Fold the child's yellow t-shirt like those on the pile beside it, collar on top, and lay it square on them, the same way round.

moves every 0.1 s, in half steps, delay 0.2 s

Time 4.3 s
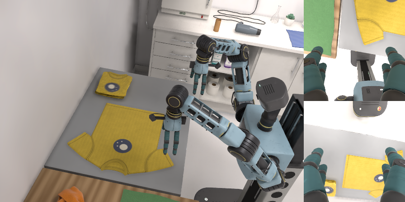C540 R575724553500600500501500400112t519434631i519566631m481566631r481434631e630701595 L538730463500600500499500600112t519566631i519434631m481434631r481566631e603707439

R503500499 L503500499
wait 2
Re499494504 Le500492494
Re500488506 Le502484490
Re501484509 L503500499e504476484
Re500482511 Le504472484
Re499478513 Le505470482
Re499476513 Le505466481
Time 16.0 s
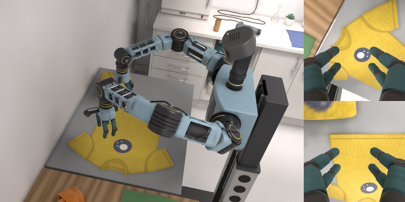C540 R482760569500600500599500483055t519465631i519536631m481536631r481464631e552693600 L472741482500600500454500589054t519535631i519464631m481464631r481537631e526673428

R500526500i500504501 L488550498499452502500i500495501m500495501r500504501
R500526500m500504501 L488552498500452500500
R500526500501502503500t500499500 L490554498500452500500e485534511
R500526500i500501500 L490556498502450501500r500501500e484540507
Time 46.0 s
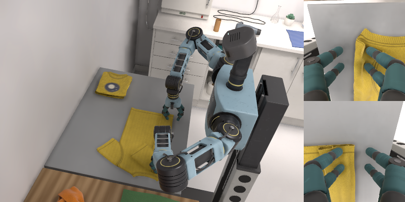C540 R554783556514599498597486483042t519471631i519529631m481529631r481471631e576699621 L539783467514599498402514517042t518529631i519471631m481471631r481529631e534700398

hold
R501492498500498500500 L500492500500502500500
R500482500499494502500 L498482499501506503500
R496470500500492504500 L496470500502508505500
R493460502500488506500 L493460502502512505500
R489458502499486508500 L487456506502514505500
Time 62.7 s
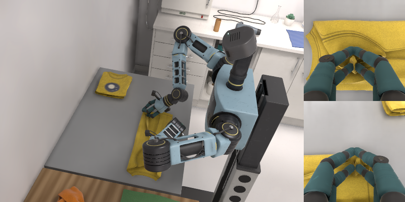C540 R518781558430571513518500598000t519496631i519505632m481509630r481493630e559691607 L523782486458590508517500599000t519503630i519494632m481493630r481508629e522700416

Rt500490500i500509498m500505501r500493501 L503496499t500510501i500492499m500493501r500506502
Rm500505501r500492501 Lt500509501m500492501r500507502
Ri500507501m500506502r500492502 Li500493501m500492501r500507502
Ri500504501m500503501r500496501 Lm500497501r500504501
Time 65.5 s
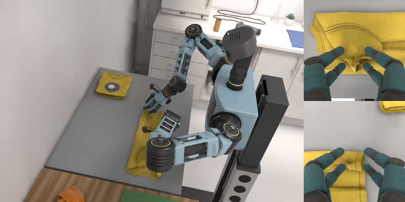C540 R520774561443581510517500599036t519474631i519526631m481526631r481474631e574694620 L526775485477597504517500599036t519526631i519474631m481474631r481526632e524695413

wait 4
L501500498
hold
hold
hold
R500498500500500496500e502504501 L505496504499500497500
R498498499499500491500i500501500m500501500r500499500e503506503 L510492512i500499500m500499500r500501500
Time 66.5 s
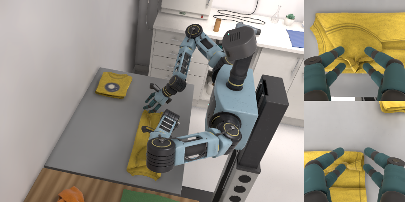C540 R520774561443582510517500599036t519474631i519526631m481526631r481474631e575694620 L526775485478597504517500599036t519526631i519474631m481474631r481526632e525695412

R497498501499500487500 L515488523498500493500
R496500500498500484500t500499500e501502503 L522484532499502491500t500501500
R495500502497500480500e501504503 L525482540498502489500m500499500
R493498502496500477500i500501500m500501500r500499500e501510503 L530480546498500489500i500499500m500499500r500501500
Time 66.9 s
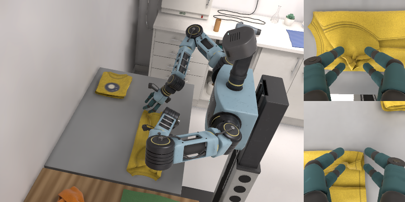C540 R520774561447584509517500599036t519474631i519526631m481526631r481473631e575695620 L527773487480598503517500599037t519526631i519473631m481474631r481526632e524694414

R493498502495502474500t500499500 L530482550499500487500t500501500
R496500500495502474500i500501500m500501500r500499500 L531484553499500487500i500499500m500499500r500502500
R496498499495500474500i500501500m500501500 L530488555499500487500
R496498499496500477500 L530492556498500489500
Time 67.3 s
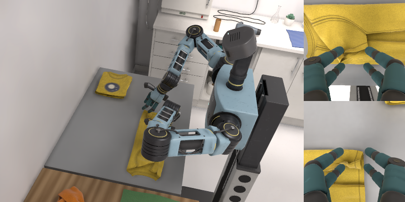C540 R519774562459591507518500598038t519473631i519527631m481527631r481473631e575696620 L531770495487599502518500598039t519527631i519473631m481473631r481527632e521693422

R498498499495500479500 L531496559499500491500
R500502500496500481500 L531498563500500494500e490502571
R500502500498500484500 L532502568500500496500
R501502498498500484500 L533502570500500496500
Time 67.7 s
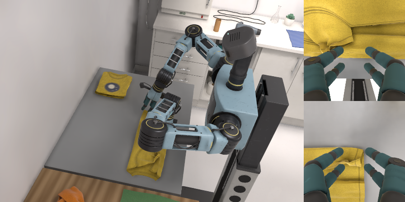C540 R518774562471596505518500598039t519472631i519528631m481528631r481472631e573694619 L536769505493600500517501598039t519528631i519472631m481472631r481528632e518694433

R501502498498500484500 L534504573
R501502498498500484500 L533504577501500496500
R501502498498500484500 L533506577
R501502498498500484500 L533506577501500496500
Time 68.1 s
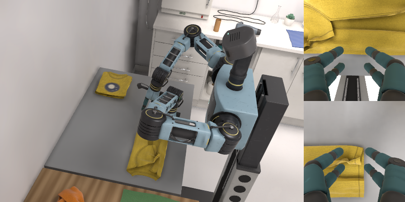C540 R518775562481598504518500598039t519472631i519528631m481528631r481472631e571694618 L541770517496600499517501598039t519528631i519472631m481472631r481528632e517695446

R501502498498500484500 L531506576
R499502497497500486500 L529508575501500496500
R501504498497500486500 L527508570
R501506498497500486500 L524510565501500496500
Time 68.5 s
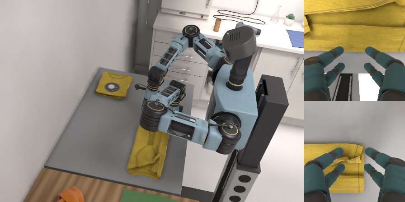C540 R518775562490599502518500598039t519472631i519528631m481528631r481472631e569694617 L546771530498600499517501598039t519528631i519472631m481472631r481528632e519698460

R501506498497500486500 L520510559
R501506498498500489500 L517512556
R501506496 L515514551
R501508498 L514516548
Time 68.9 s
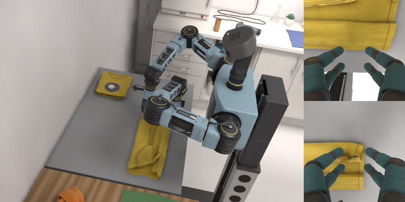C540 R518777562498600500518500598039t519472631i519528631m481528631r481472631e567695615 L550773541500600499517501598039t519528631i519472631m481472631r481528632e522701471

R501510496 L513522544
R501512498 L513524539
R503514499500500500500 L510526536
R503512499 L508526529
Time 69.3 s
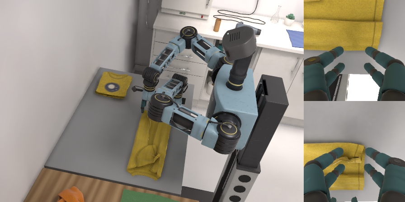C540 R518778562500600500518500598039t519472631i519528631m481528631r481472631e566696615 L552776549500600499517501598039t519528631i519472631m481472631r481528632e526703479

R501510498 L506522524
R501508496 L504516517
hold
hold
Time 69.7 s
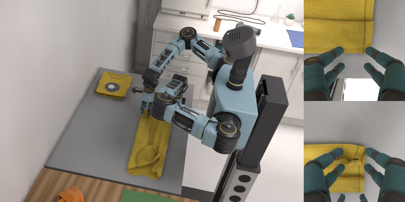C540 R518780562500600500518500598039t519472631i519528631m481528631r481472631e566697615 L553780555500600499517501598039t519528631i519472631m481472631r481528632e530706484

hold
hold
L501500498
hold
R501498498
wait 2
R502500494 L501502496
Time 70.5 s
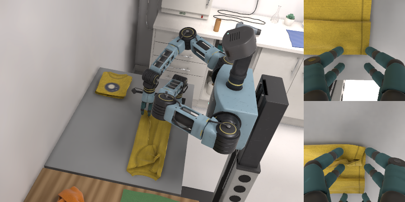C540 R518781562500600500518500598039t519472631i519528631m481528631r481472631e566697614 L553781556500600500517500598039t519528631i519472631m481472631r481528632e531707485

R503508493 L502508494501500498500
R502514490 L502512494
R502518490 L500516494
R502516490 L500516494
R502516490 L501518492
